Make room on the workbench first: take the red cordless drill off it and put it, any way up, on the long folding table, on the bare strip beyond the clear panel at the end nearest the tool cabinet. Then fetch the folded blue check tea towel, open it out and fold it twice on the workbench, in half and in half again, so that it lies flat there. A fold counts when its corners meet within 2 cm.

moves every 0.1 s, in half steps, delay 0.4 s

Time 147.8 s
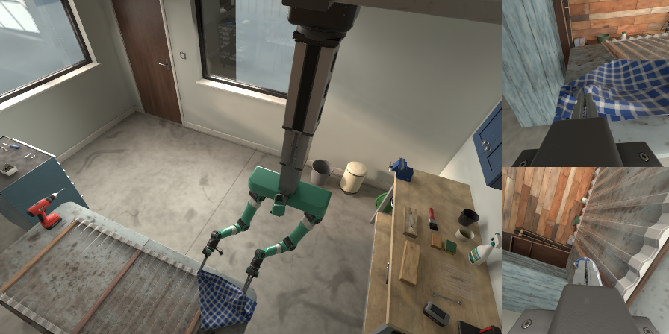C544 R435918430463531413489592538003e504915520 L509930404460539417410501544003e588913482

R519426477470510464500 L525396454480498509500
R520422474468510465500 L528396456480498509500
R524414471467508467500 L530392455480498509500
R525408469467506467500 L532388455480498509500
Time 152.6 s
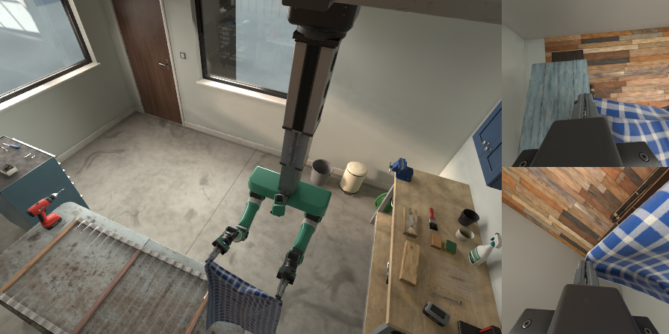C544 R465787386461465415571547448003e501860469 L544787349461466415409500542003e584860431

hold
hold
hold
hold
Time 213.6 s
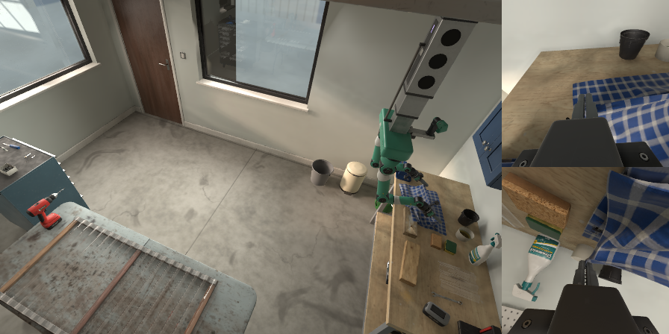C544 R873897522578555468522523595002e767872562 L894899615579554472466500406002e789874659

R541542483502500508500 L544536485503500512500
R539538484502500506500 L542534485503500510500
R538532486499500504500 L538528488503500510500
R527522491 L525520493
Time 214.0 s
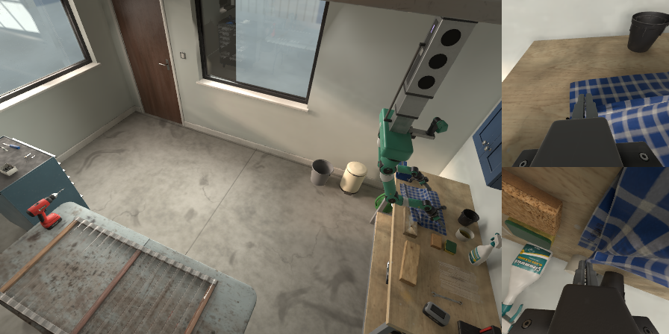C544 R883907519571564471519523595002e780867557 L904908611574562475468500405002e801871653

L514510496
hold
hold
hold
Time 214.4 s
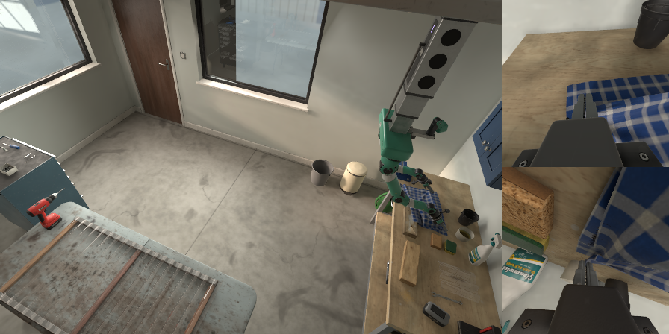C544 R890914516569567471518523596002e791860554 L911914609571567476468500405002e812866649

hold
R499502498 L502500499
R503504497 L510504497
R507506494499498498500 L519508493502500501500
R510508491 L525512492
R510510491499498496500 L529512491
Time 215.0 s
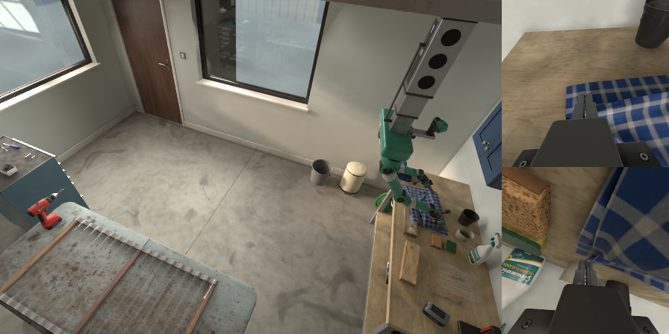C544 R891914516569567471518523596002e792859553 L911914609570567476468500405002e813866648

R512508491 L527512491501500502500
R511510493497498497500 L525508492
R511508493 L521506493
R509508496 L519506493
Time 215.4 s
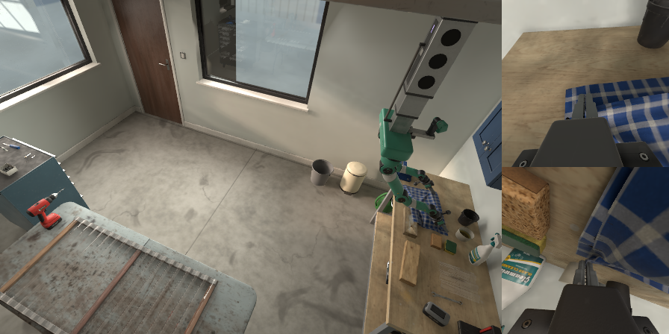C544 R892915515570566471517524596002e793858552 L915916607570568477468500405002e817863646

hold
R504502499
L502500499
hold
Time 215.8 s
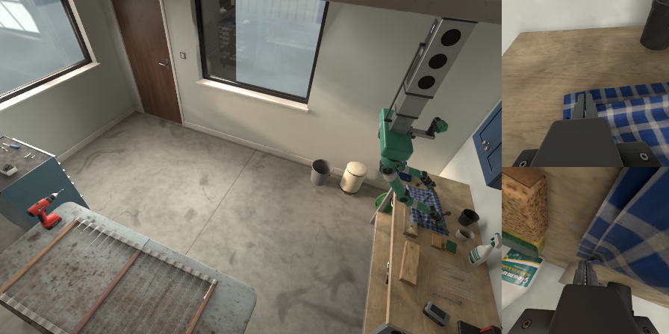C544 R894917514571564471517524596002e796856551 L918917606569568477468500405002e822860644

hold
hold
hold
R499500496 L500502500
R498498494500502500510 L500504500500500500510
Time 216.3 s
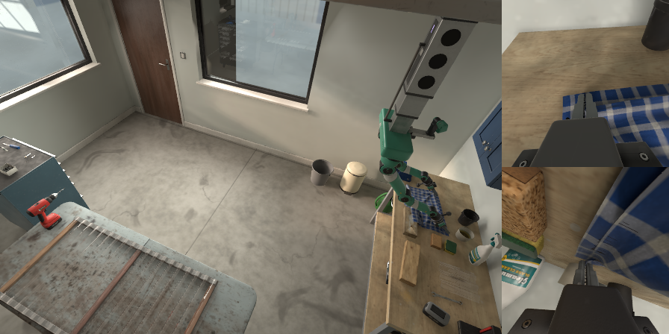C544 R894917514571564471517524596002e797855551 L919917606570568477468500405002e823859644

R500498492 L502504501
R500498494502504499500 L503502505500500500520
R502498491 L506502507
R501498489504504499500 L507502511500500500510
R500498485506504498500 L507502513
R499498482507506496500 L507500513500500500510
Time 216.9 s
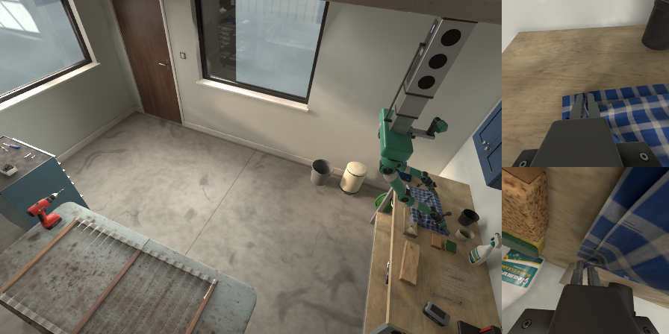C544 R894917513571564471517524595012e797855551 L919918606569568477468500405012e823859644

R501498479509508496500 L508500514
R500500475509508496500 L509500512500500500504
R500500475510508497500 L509500512
R498500478507508496500 L509500510
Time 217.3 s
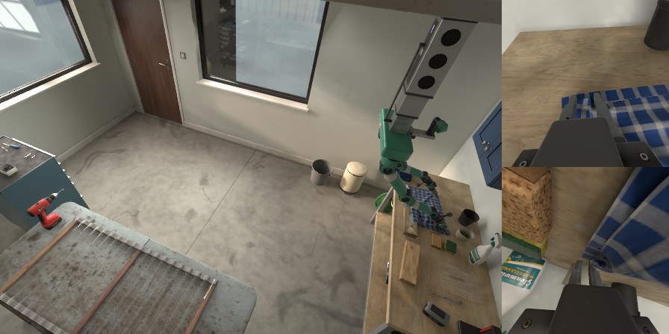C544 R894917511570565470520522595012e797854550 L921918607570568477468500405032e824858644

R499498480507508496500 L506500509
R499498482507508496500 L506498507
R500488485 L505494505
R501476489 L505486505
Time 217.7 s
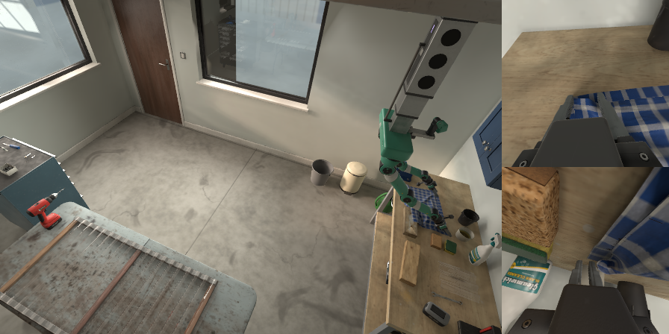C544 R894916507571565471525516596012e799851547 L922918610570568477468500405046e825857645

R499458496500500500500 L503472505
R494442502499498502528 L499458504
R486426510497496503500 L491442506
R480414520494496502540 L481432507
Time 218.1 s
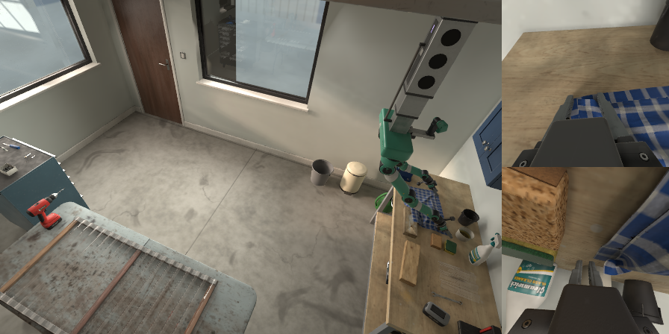C544 R894916504571564470528513595012e800850545 L923918611570568477468500405046e826857646

R473410530490494494531 L471428509498500492500
R468412537489494488500 L466432511496500486500
R468428537488494487500 L466444513495500483500
R473444532489496488500 L470456512496500485500
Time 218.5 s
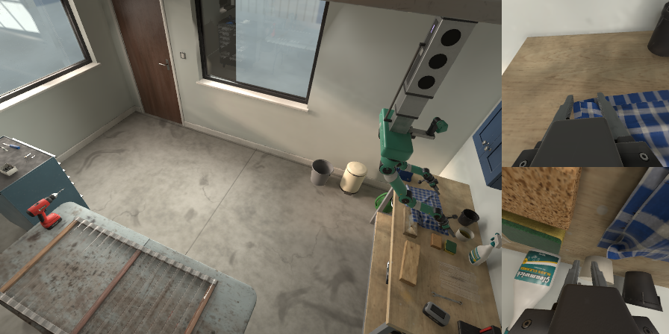C544 R893908504570565471528513595029e795855547 L923912611570568477468500405046e824859647

R485466521492498492500
R492482510 L493486504
L498496501
L500498500
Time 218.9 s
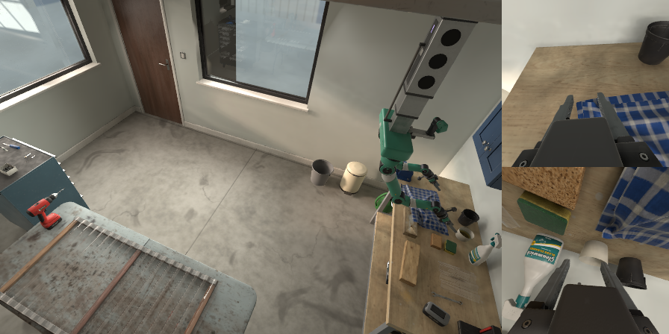C544 R888893510574559469525518595060e785863553 L917900613574563476468500405046e814865650

hold
hold
R505516511504498501460 L503508497501500502466
R513532526509496504460 L507518494501500504500
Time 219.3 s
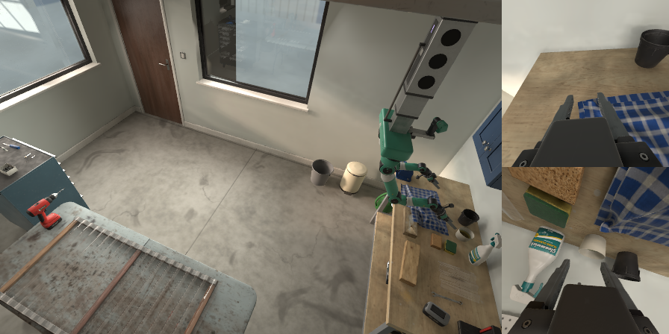C544 R886889512576556468525520595060e784865554 L916897614576560475468501405046e812866651

R520550544514492507460 L510530489502500506500
R527560555517490510464 L513538486503500510500
R529570563519490511500 L512544484503500512500
R529572565519490511500 L514544484503502512500
R525568558517490510500 L513544486503502510500
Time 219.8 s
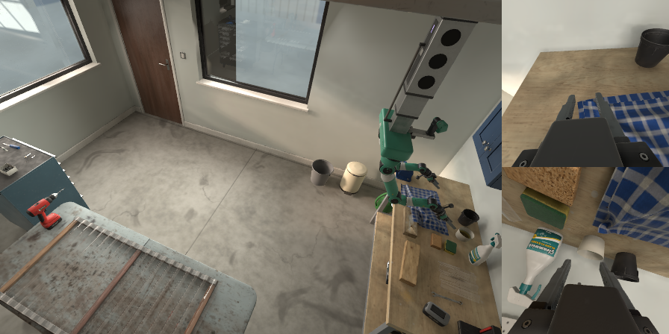C544 R887891513576557470524518595049e784865554 L916898614575561475468501405032e813866650

R521562548514492507500 L510542489
R515554533509494504500 L508540492501500504500
R512550522507498502500 L505540495
R507544513 L505538497501500502500
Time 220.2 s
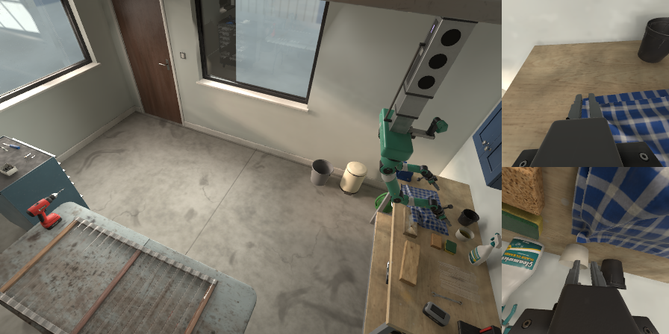C544 R891902523574564480518510598020e788862555 L918905611572565476468500405012e817863648

R506538509 L505536497
R503528505 L504526499
L502514499
hold
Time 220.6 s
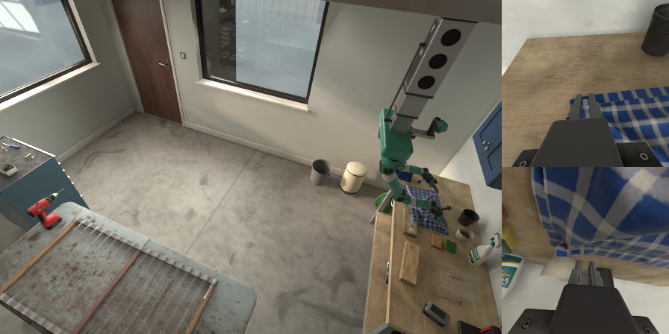C544 R894912529572568487515504599013e792860555 L920912610570568476468500405012e821861647

hold
hold
hold
R500502500 L500502500
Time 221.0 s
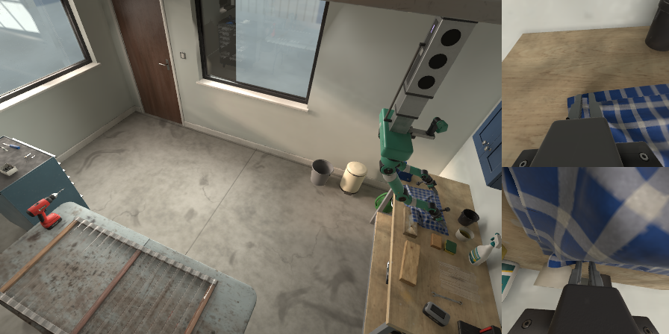C544 R895917530572568487515503599013e794858555 L921917609569568476468500405012e823859646

R500504500502500499500 L500506500
R500506500 L500508500
R500508500502502499500 L500508500
R500508500 L500506500500498500500
R500508500 L500506500
R500508500 L498508501
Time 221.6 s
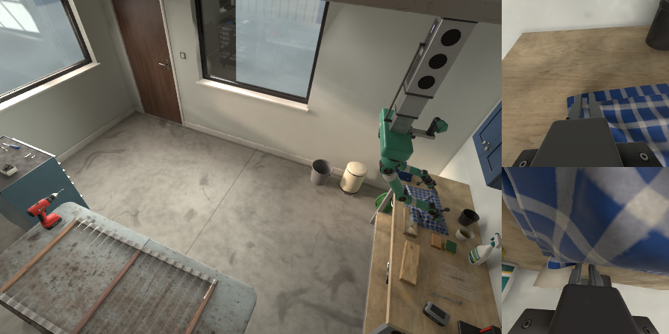C544 R895917530572568487515503599013e794858555 L921917609569568476468500405012e823859646

R498510501 L498508501
R498500501 L500500500
hold
hold
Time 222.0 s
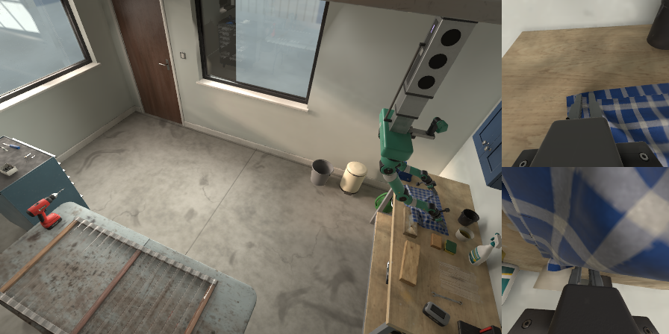C544 R896918530573567487516502599013e795857555 L921918609570568477468500405012e823859646

hold
hold
hold
R500502500501500502500 L498502501
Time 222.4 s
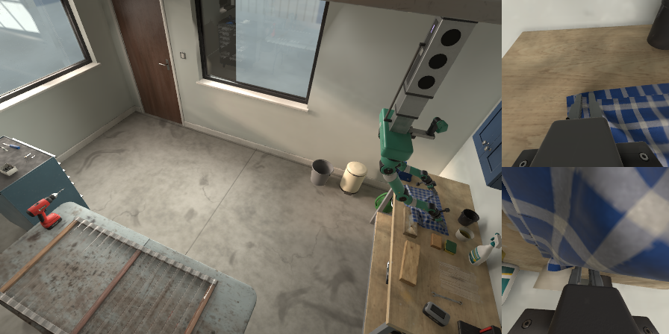C544 R896918530572568487516502599013e795858555 L921918609570568477469500405012e823859646

R500504500
L501502504
L503502510
L504502514
R498504501501500502497 L504502515
L502502516
L502502516
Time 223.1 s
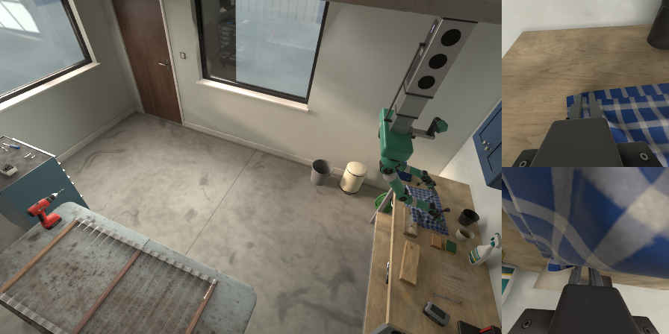C544 R896918530572568487516502599013e795857555 L921918609570568477468500405012e823859646

R498502501500500500503 L502502514501500502500
R498500499
R497488495498500501500
R491474490
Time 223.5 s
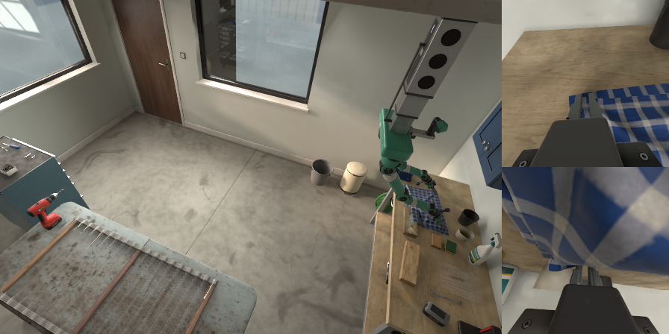C544 R896918530572568487516502599009e795857555 L921918612570568477468500405012e823859647

R483458475498502501500 L501504502
R475452459500506500500
R473458445502510499500
R476474438504512499500
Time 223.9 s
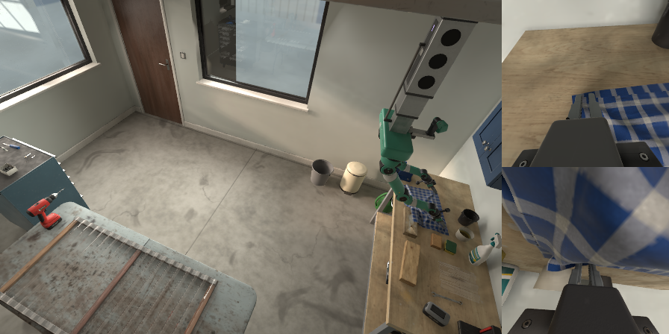C544 R895918530572568487515502599012e795858555 L922918613569568477468500405012e824859647

R488502447504512499500
R502526458504508499500
R512540474
R516542483
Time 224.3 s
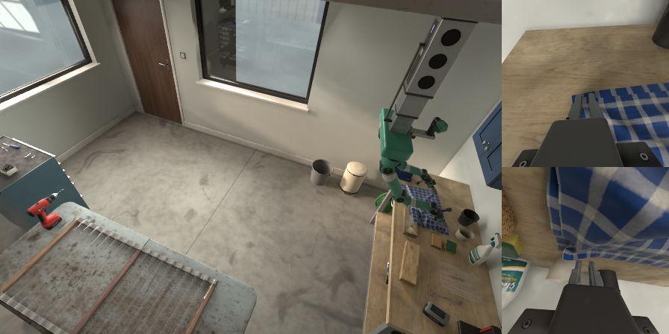C544 R892910523571568485519502598012e790860553 L922918613569568477468500405012e824859647

R513534488
R510526491500502500500
R504516491
R499510488
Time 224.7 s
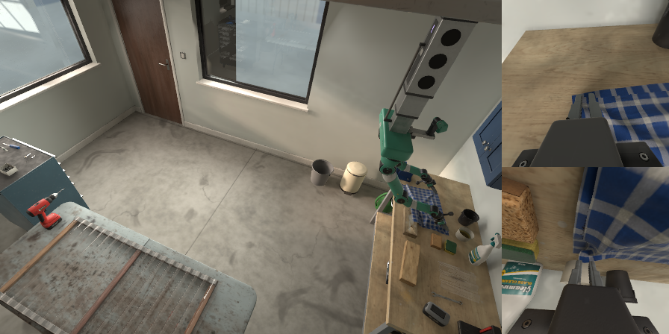C544 R891913517571568483523500597012e792858550 L922918613569568477468500405012e824859647

R496504485500502500500
R494504483
R494504483501502502500
R494502483501502502500
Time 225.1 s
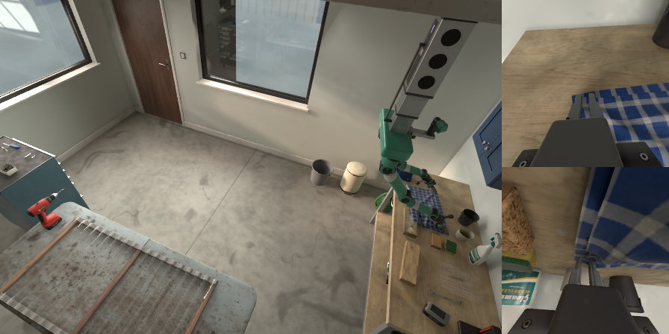C544 R893918515571568483524500597012e797854548 L922918613569568477468500405012e824859647

R492502486
R493500489 L498502501
R496494493500502500500 L498496501
R497486497 L498486501
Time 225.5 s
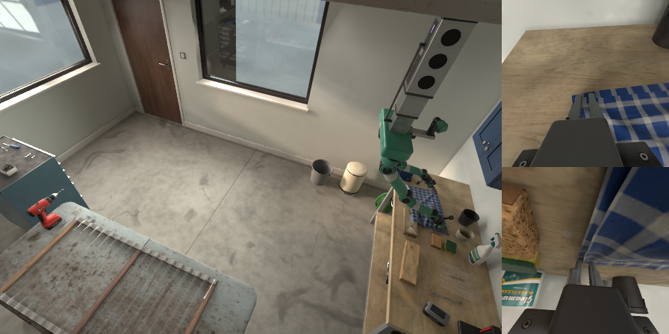C544 R893918513571568482524500597013e797853547 L922918613569568477468500405012e824859647

R496466501 L497468503
R494448508500500500528 L493448504500500500528
R488428518498498501500 L483436505
R480420526498496501540 L474432503499500498531
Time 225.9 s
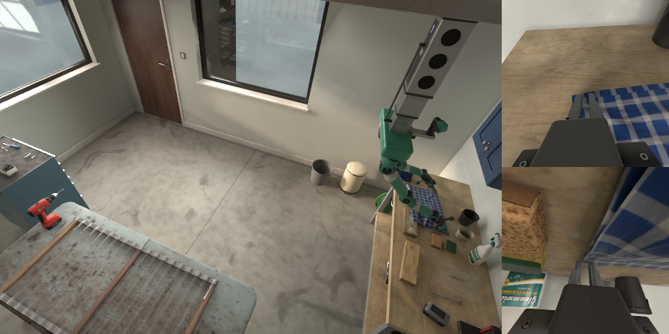C544 R892918511571569482525500597012e797853546 L922918613569568477468500405012e824859647

R475426531497496495529 L468442504499500496500
R476440529496496491500 L472454503498500492500
R483462521496498491500 L480472503
hold
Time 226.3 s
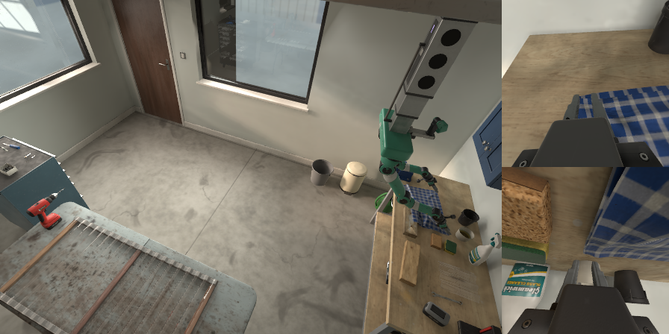C544 R891909512570569482525500597038e792858549 L920910614569569477468500405036e820862649

R499494504
hold
hold
hold
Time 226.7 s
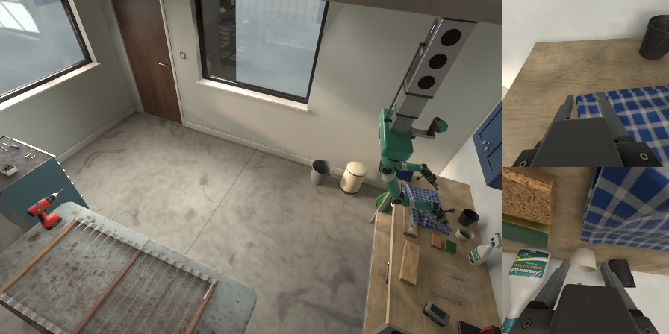C544 R887900516573566482523501597060e787862552 L916903614571566476468500405046e815865650

R498500499494494500486 L501500496
R496502499488490501500 L502500493499502498500
R491504498478482504500 L501498487
R488506501471478508500 L500498485
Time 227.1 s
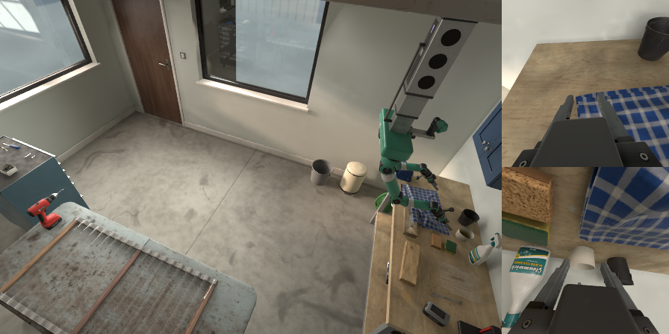C544 R887899517574565481523502597060e786863552 L916902614571566476468500405046e815865650

R485508500465474509500 L501498481499502498500
R484508500461474508500 L501498479
R485508500461472508500 L501498479499502498500
R484508500461472508500 L499498480499502498500
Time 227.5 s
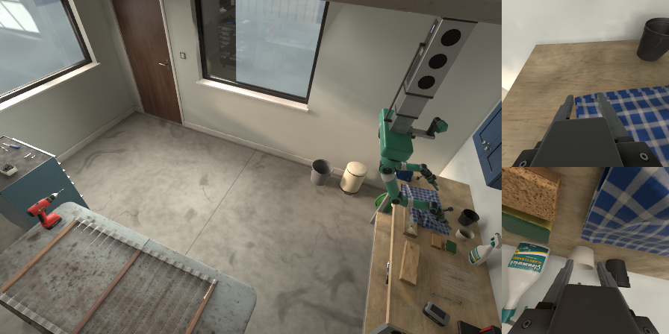C544 R886899517574564481517509598046e785863552 L916902613572565476468500405046e815865650

R485508500461472510500 L499498480499502498500
R484506500459472511500 L501498479499504498500
R484506502459472511500 L501498479
R484506502461472508500 L501498479499504498500
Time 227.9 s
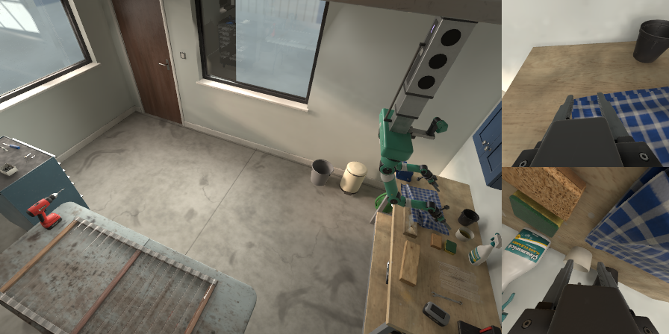C544 R884901517574563478501531595046e783865554 L916902610572565475467500406046e815865649

R484506500461472510500 L499498480
R484506500461472510500 L499498480499502498500
R484504500459472511500 L501498479499502496500
R484506500459472511500 L501496479
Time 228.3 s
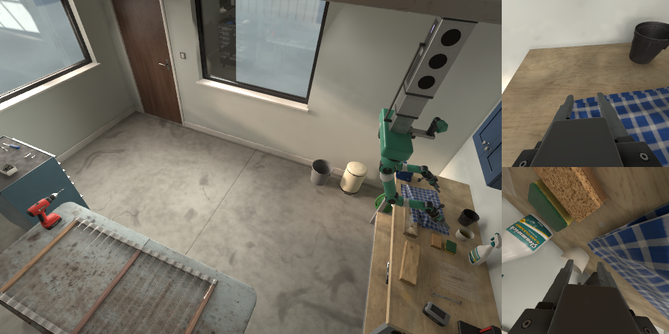C544 R881902517574563476485551585046e780867555 L916902607572564473465500406046e816864648

R484504500459474511500 L498498478499502498500
R484504500462474512500 L498498478499502498500
R484504502462474512500 L498498478499504498500
R484504502462474512500 L499498480
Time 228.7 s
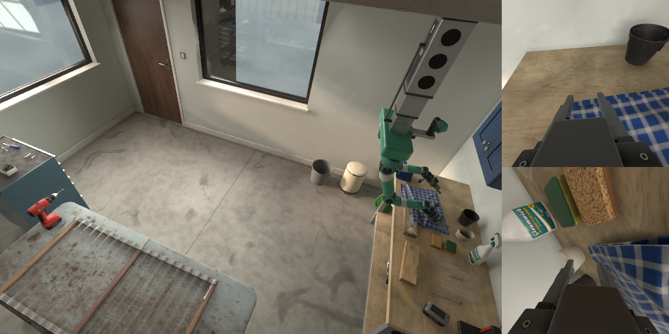C544 R879903517575561474469567568046e777868556 L916901603573563472464501407046e816864646

R484504502460474512500 L499496480498504499500
R484504500460472512500 L498498478
R484502500460472512500 L496498478499502498500
R482502501460474512500 L496498478499502498500
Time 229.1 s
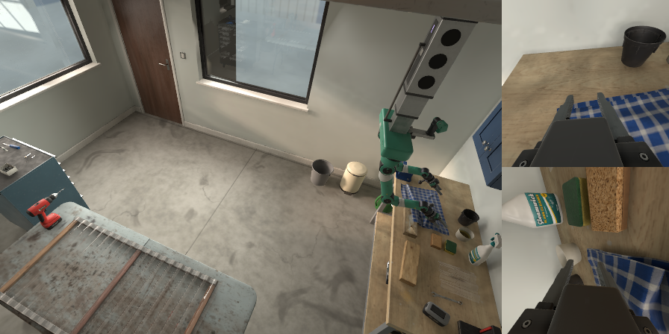C544 R876903517575560471454578543046e773870558 L916901599573562471462501407046e816863645

R482502501460474512500 L496496478499502496500
R482502503460474512500 L498496478499504496500
R484502502462474514500 L498496478
R484500502460474512500 L498498478499504498500
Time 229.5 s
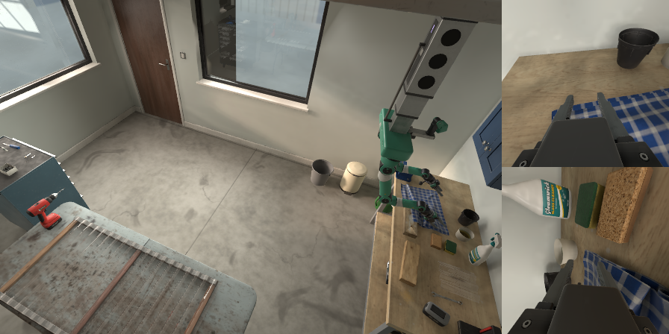C544 R873904517575558469444581516046e770871559 L915901596573561470461500408046e816863643

R484500502460476514500 L496498478
R482502503460476514500 L496498478499504498500
R482500503460476514500 L494496479
R482500503460474514500 L496496478499504498500
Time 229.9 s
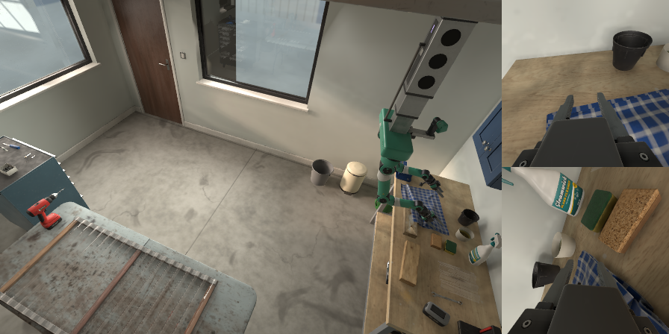C544 R870904517576557468438578493046e768872560 L915900593574560468460501408046e816862642

R482500503460474514500 L496496478
R482498501460476514500 L496498478498502499500
R482500501460476514500 L496496478497502497500
R482498503460476514500 L494496477499504496500
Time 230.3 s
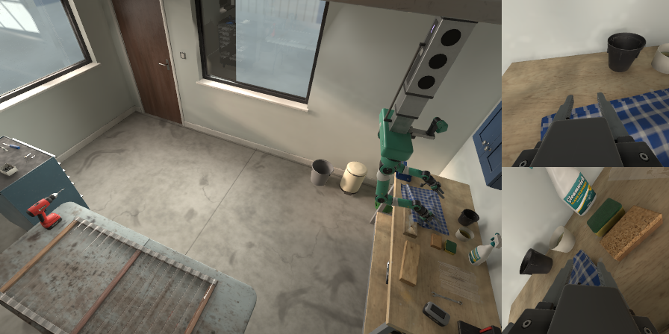C544 R867904518576556466435568467046e765873562 L914899589574559467458501409046e817862641

R482498503460476514500 L494496477
R482498503461476516500 L494496477499504498500
R484498502459476517500 L494498479
R484498502459476517500 L494498479498504499500
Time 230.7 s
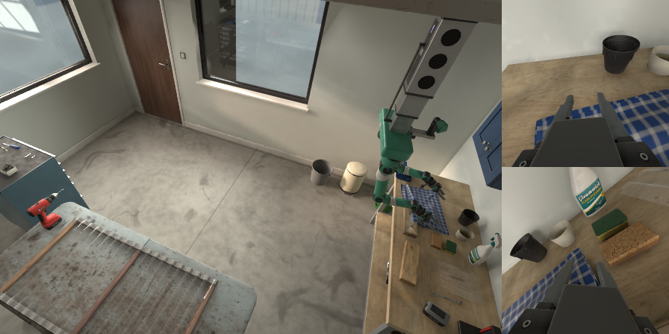C544 R864904518576554464437551441046e761874563 L914899585574557465457501410046e817861640

R482498503459476517500 L494498477
R482496503460476514500 L494496477499504498500
R482496503461478516500 L494496477499504498500
R482496503461478516500 L494496479499504498500
